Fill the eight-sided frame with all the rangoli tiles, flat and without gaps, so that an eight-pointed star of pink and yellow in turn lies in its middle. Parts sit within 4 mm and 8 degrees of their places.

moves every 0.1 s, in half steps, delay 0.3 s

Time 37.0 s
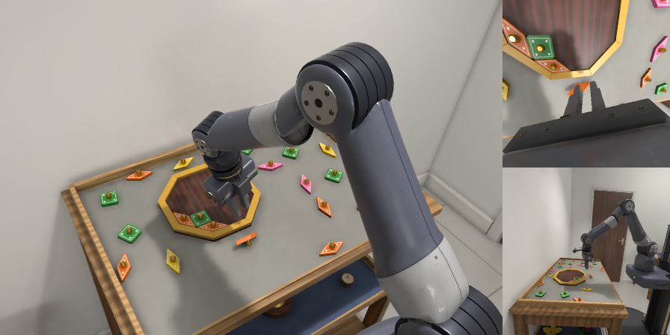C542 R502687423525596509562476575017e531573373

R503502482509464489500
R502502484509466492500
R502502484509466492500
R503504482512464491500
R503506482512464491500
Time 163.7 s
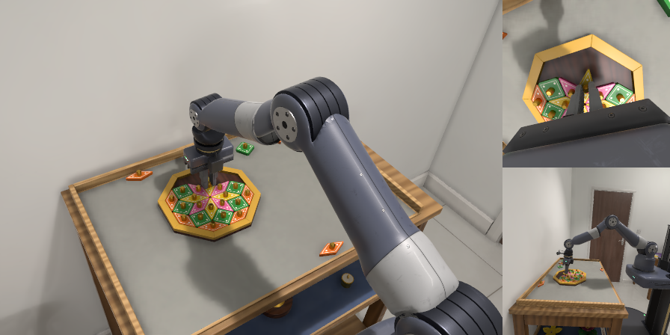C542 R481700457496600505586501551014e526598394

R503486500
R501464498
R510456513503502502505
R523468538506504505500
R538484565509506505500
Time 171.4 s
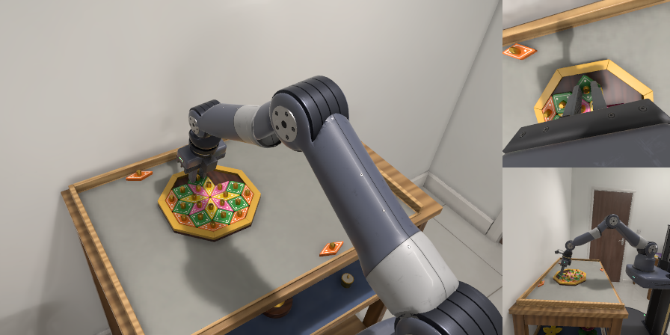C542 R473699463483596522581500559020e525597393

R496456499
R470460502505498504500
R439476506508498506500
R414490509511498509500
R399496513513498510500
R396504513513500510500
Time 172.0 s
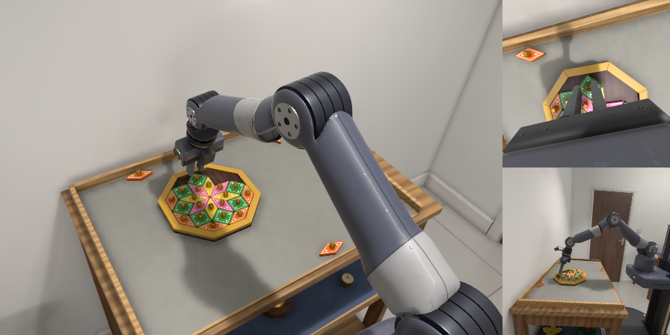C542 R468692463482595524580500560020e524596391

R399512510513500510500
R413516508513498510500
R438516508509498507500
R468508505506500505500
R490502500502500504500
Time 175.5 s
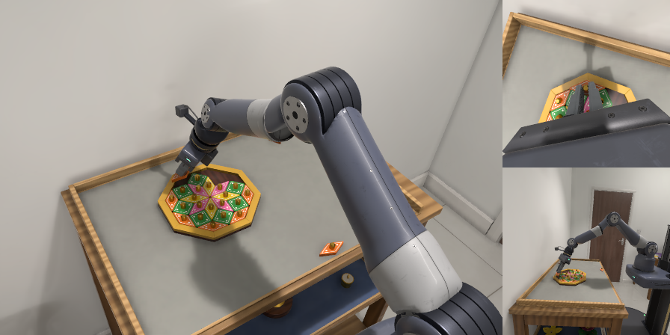C542 R463692461456588519540501592012e529593393

R501524498
R501516498
R503514500
R503512500
R503506500
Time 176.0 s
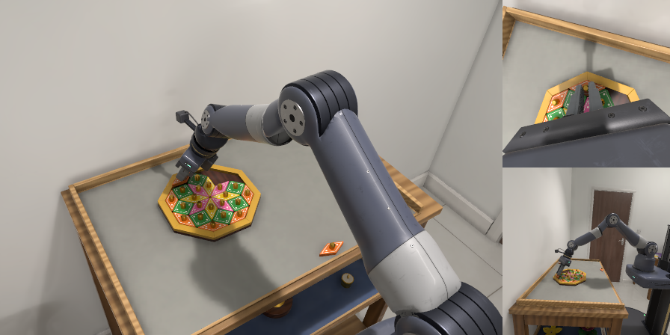C542 R463697461456588519540501592012e528595394

hold
hold
R501500498498500499510
R501500498498500499508
hold
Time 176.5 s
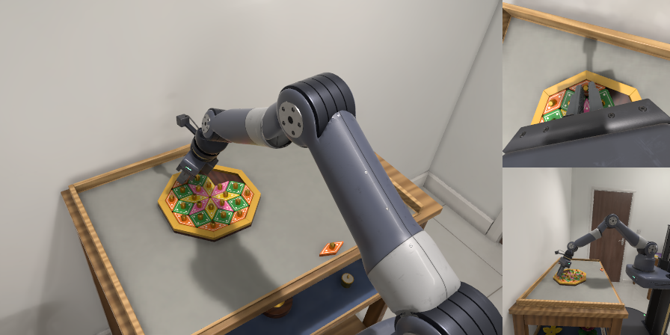C542 R464699461456588519540500592012e528596394

hold
R503484500
R503462500
R515458509502504501504
R536472528502512501500
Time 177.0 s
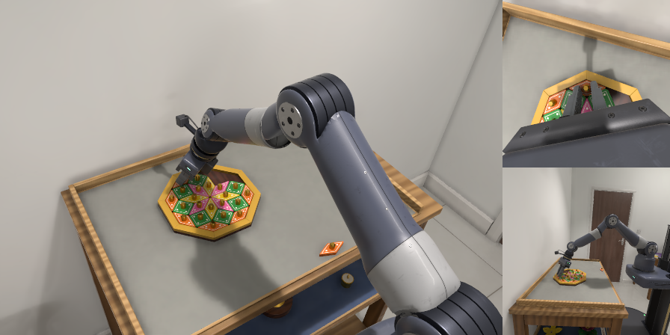C542 R463698461457588518540501592020e528596394

R559486548500520503500
R575492560500522503500
R582494567502524501500
R584496568502524501500
R586498569502524501500
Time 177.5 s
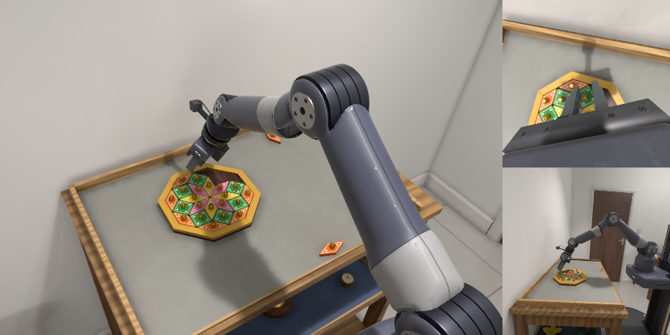C542 R475692471458587524551501586024e535593396

R584498568502524501500
R580498567502522501500
R581498565502522501500
R584500568502524501500
R583500569502524501500
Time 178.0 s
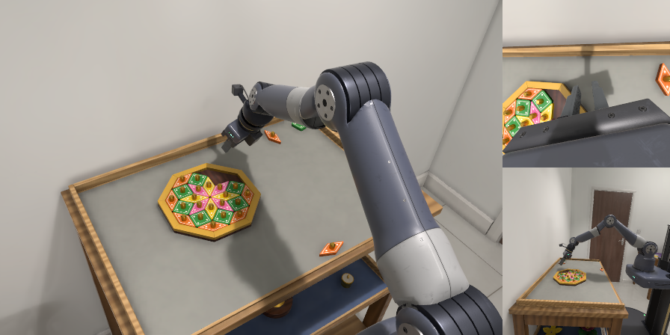C542 R495691487463587533567501574024e543594401

R581504568502524501500
R581504565503524500500
R582504567503524500500
R582504567502522501500
R582506567502522501500
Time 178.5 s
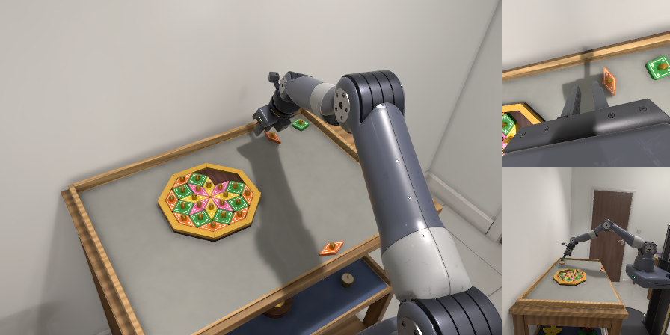C542 R517692506470586541582501558024e552601408

R582506567504524501500
R575508560503522500500
R557508547503520500500
R537506531503516500500
hold
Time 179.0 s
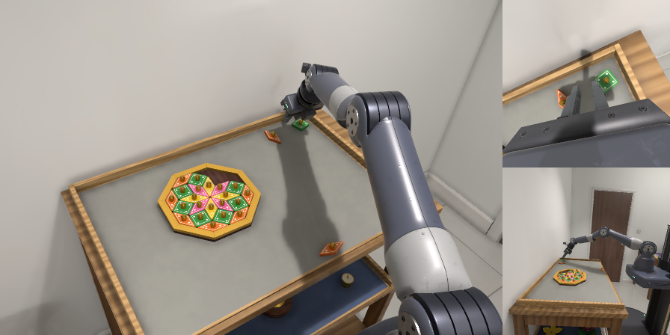C542 R539694525479585548592501539024e561615416

hold
hold
R501498498
R501508498
R501524498
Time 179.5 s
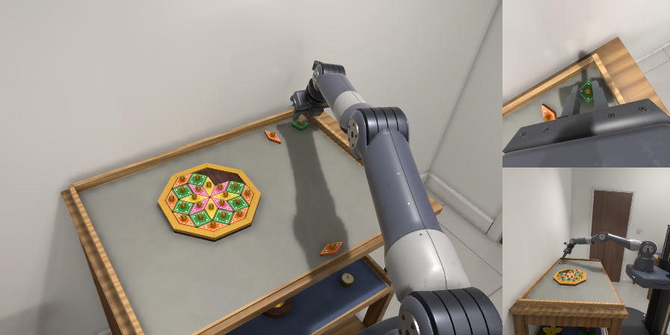C542 R545695530483585550595500531024e564626419

R498528499
R498518499
hold
hold
R501498498500500500484
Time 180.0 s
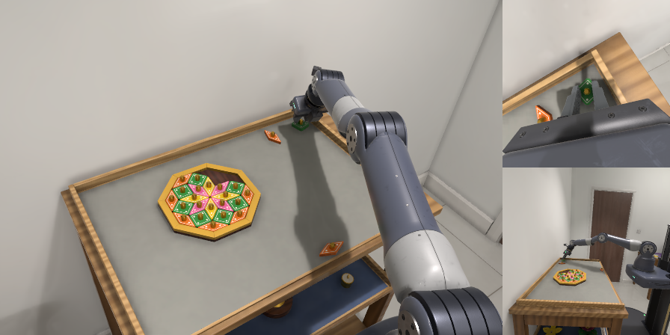C542 R545700530483585550595500531024e564628419

hold
hold
hold
hold
hold
R500494497
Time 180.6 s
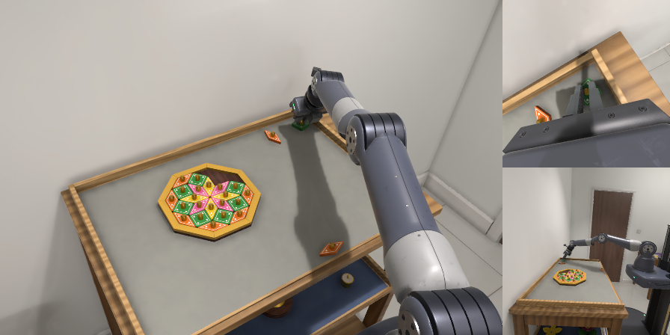C542 R545701530483585550595500531012e564629419

R500470497
R496446495
R480448474500504500500
R458470450500506500500
R438482429500508500500
R430488420500510500500
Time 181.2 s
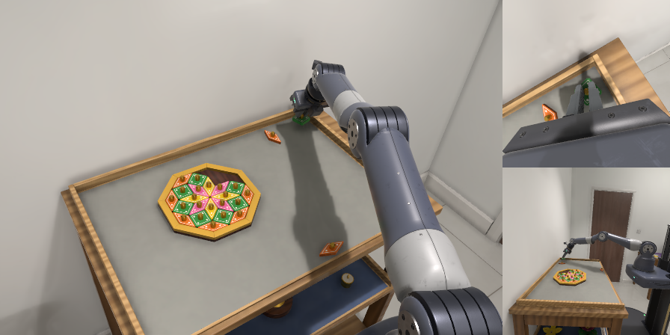C542 R544693528484585550595501530012e563621417

R425490417500510500500
R425492414499510502500
R427494415499510502500
R427496418498510499500
R425498417498510499500
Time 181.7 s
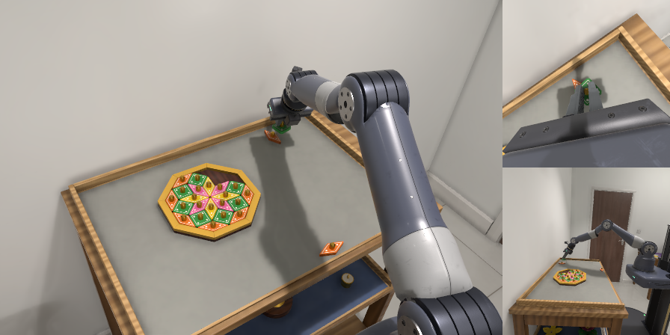C542 R525690508488585552598501521012e552598406

R425498417500510500500
R427500418500510500500
R427504418499510502500
R427506418499510502500
R429506419500510500500
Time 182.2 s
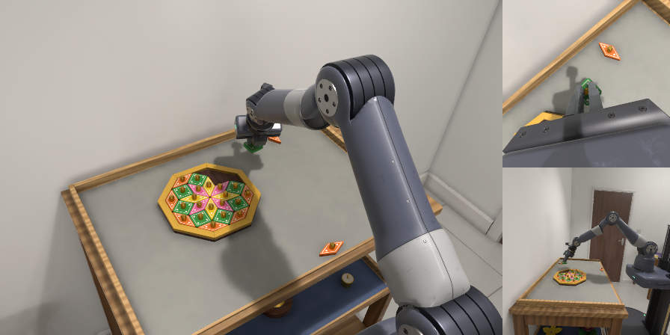C542 R505689486494585553599500512012e539588395

R442508432500510500500
R458510450499508502500
R480506474499506502500
R496500492500502500500
hold
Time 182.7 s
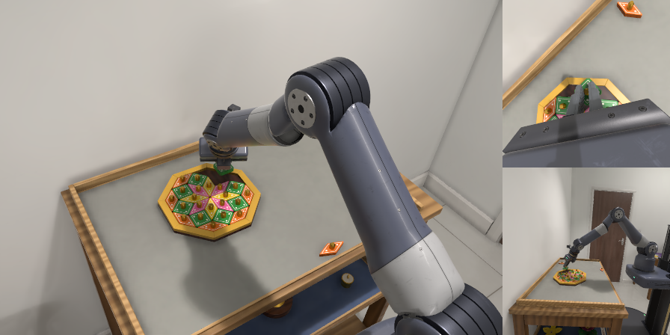C542 R489692468498585553600500504012e530586387

hold
R502510501
R502522504500502500500
R503524502
R503516500
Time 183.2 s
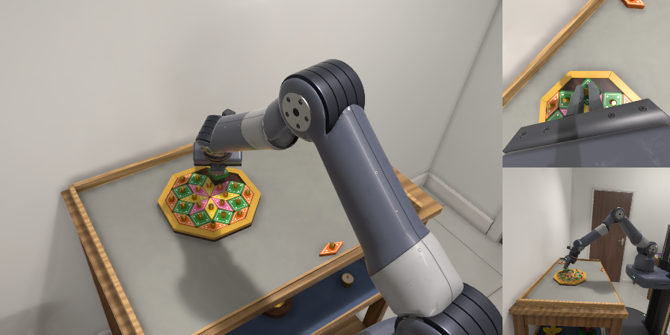C542 R487692466499585553600500502012e528586386

R501512496
R501512496502498501500
R501508496
hold
hold
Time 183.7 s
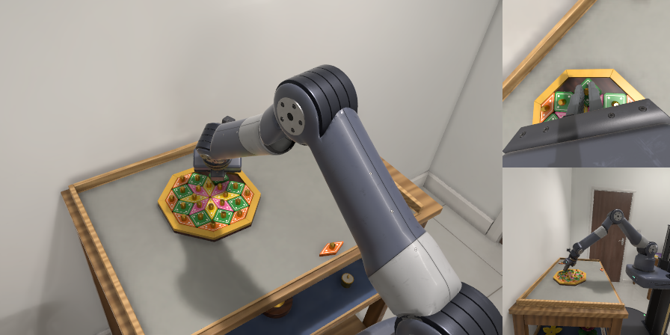C542 R487698466499585553600500502012e526589388

R501498498500500500510
R503498500500500500508
R503498500
hold
R501494498
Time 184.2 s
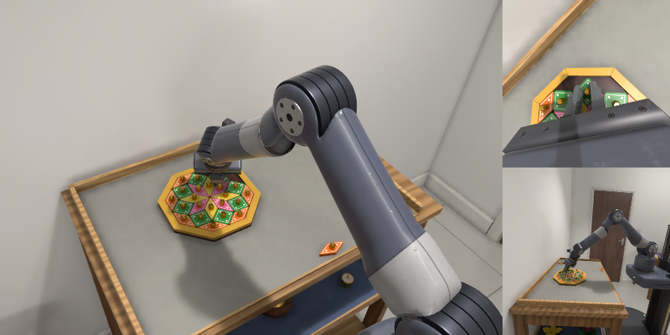C542 R487699466499585553600500502022e526590388

R501474498
R505456504500500500504
R520462523497496500500
R539480548494492501500
R556490569493490499500
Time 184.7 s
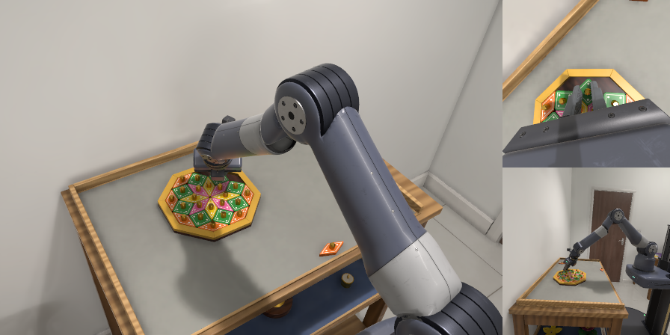C542 R487694466499585553600500502024e527587386

R564494580493490499500
R566498582493490499500
R566502582494490501500
R566504582496490499500
R566506582494490498500
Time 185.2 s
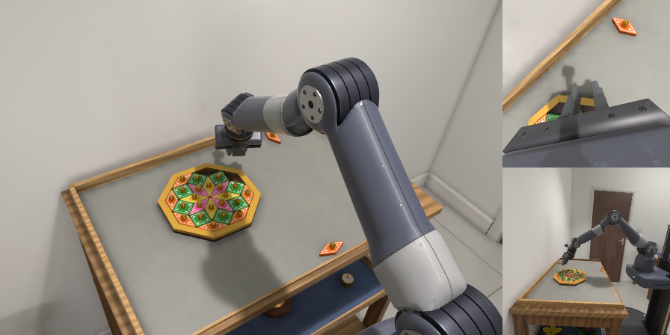C542 R499691482495588548600500510024e535589393

R566508582494490498500
R565512579496490499500
R555514566496490499500
R540514549496492499500
R520506526
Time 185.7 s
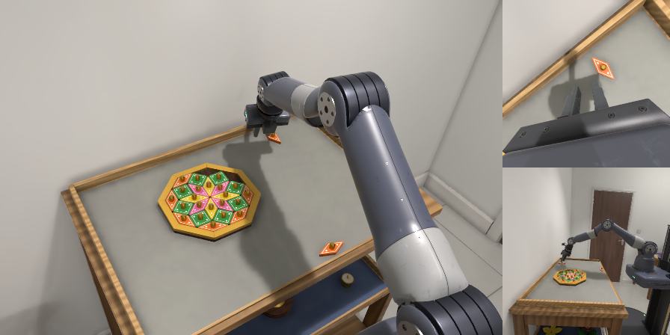C542 R518694507491591542598501520024e548605409

hold
hold
hold
R501500498
hold
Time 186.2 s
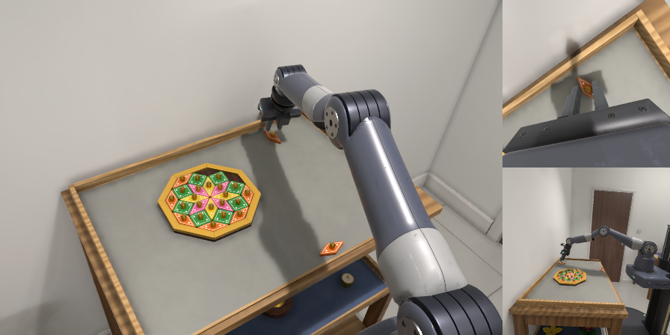C542 R524696513490591539597501524024e551614413

hold
hold
R498498499
hold
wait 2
R501516498
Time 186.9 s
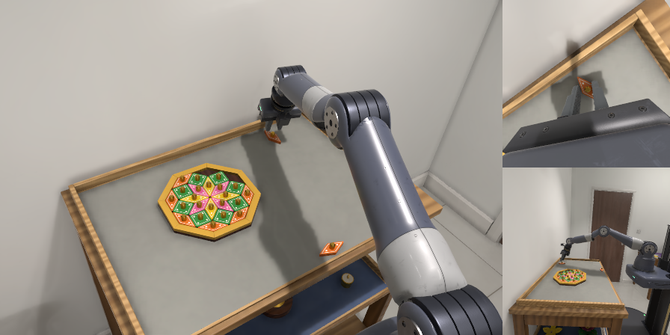C542 R524696514490591539597501524024e551614413

R501532498
R501528498
R501510498
R501500498
hold
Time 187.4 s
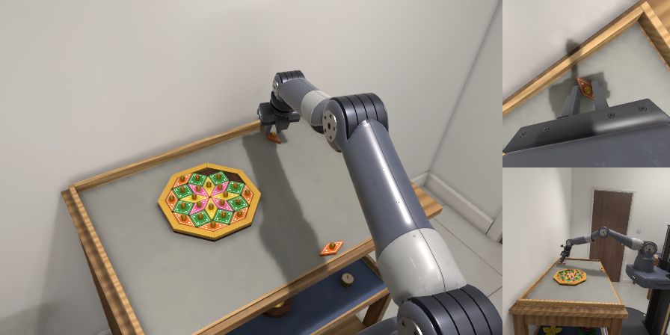C542 R523700514490591539597501524024e550616414

R501498498500500500484
hold
hold
hold
hold
hold
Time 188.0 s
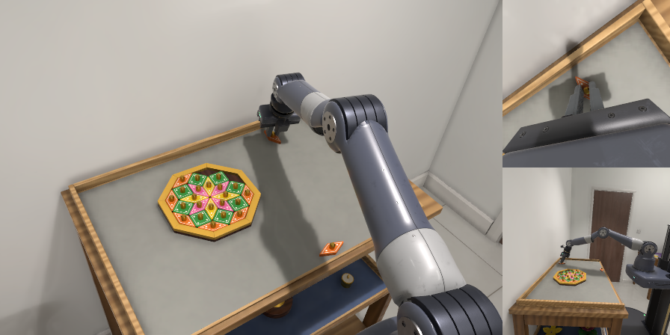C542 R524701514490591539597501524012e550617414

R501482498
R501456498
R494446485500498500500
R479460461500494500500
R465476440500490500500
R456484426500490500500
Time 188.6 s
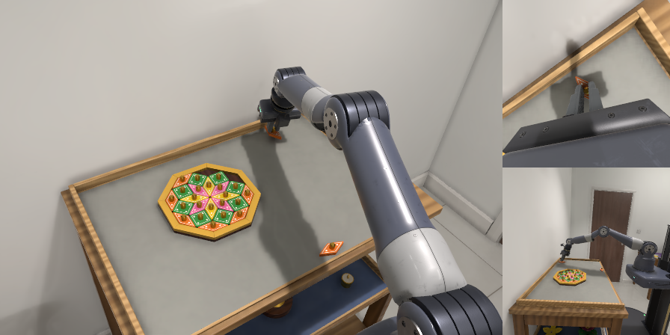C542 R523695513490591539597501524012e551614413

R453488418500490500500
R452492415498490499500
R452496415498490499500
R451498416499490502500
R453500418499490502500
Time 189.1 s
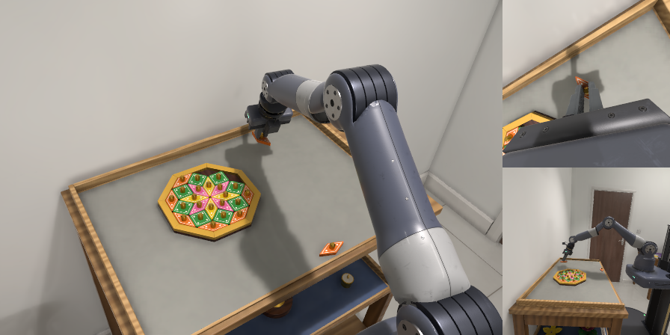C542 R512690493486591539594500533012e546594402

R454506416500490500500
R458510424500490500500
R467510441500490500500
R479508461
R493504482
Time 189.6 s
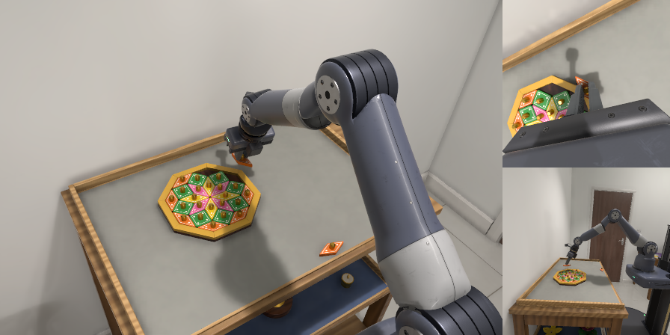C542 R499691472483591537591500541012e540584392

R499500494499498502500
hold
R502498501500500500500
R502506501
R502518501
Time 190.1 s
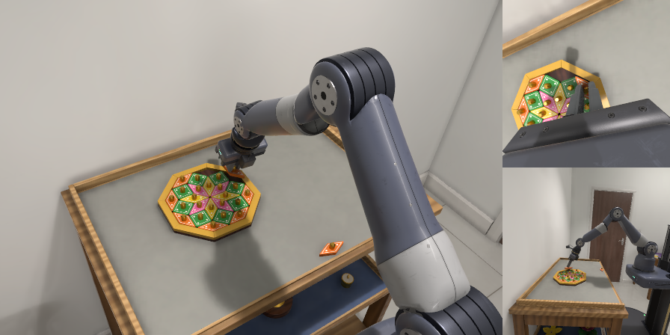C542 R496693467481591536590501545012e539583390

R503524500
R501520498
R501514498
R501512498
R502510497
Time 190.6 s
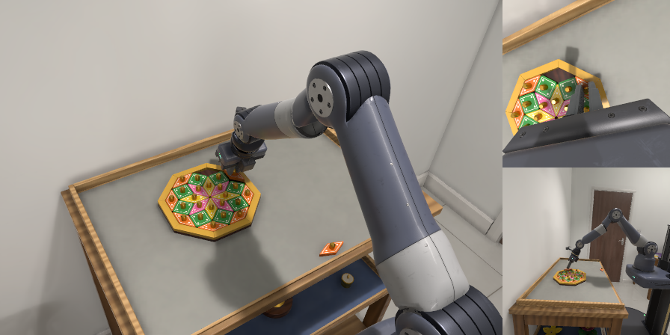C542 R496697467482591536590501544012e538585392

hold
hold
R501500498500500500510
R501500498500500500508
hold
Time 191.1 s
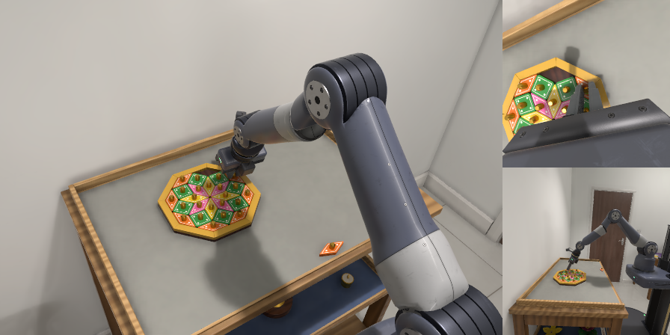C542 R496699467481591537590501544012e537587393

hold
R501486498
R501464498
R513456487496500499504
R533472467492498497500
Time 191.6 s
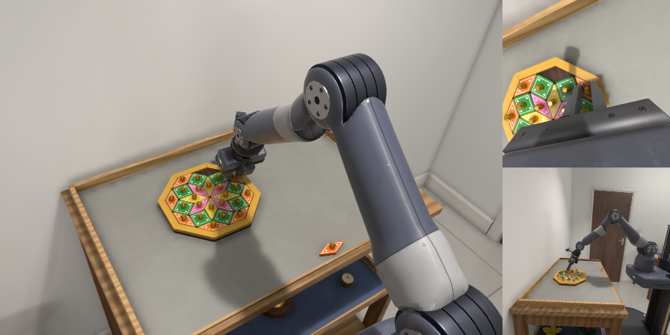C542 R496699467482591536590500544020e537586392

R554488450489498494500
R567494436488498493500
R574496431488498493500
R576496428486498495500
R575500429486498495500
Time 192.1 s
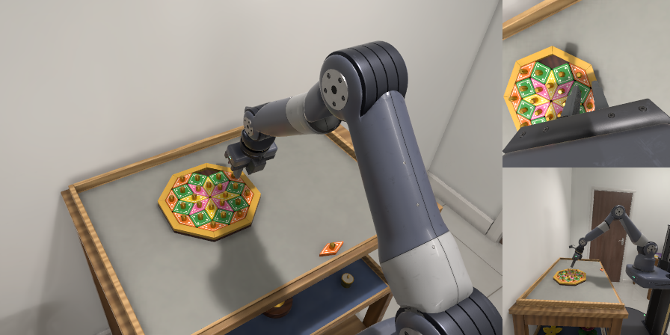C542 R504692459484594531589501545024e541579388

R575502429486496492500
R575504429486496492500
R572504430486498492500
R575506429486498492500
R575508429488498493500
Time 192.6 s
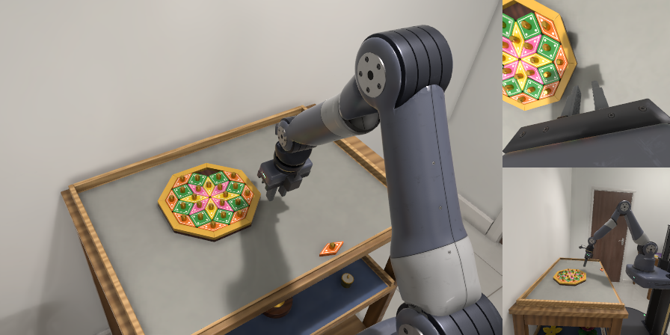C542 R526693438489598518588501548024e552568380

R575508429488498493500
R574510428486496492500
R567512436486496492500
R552512449489498491500
R534510466492498494500
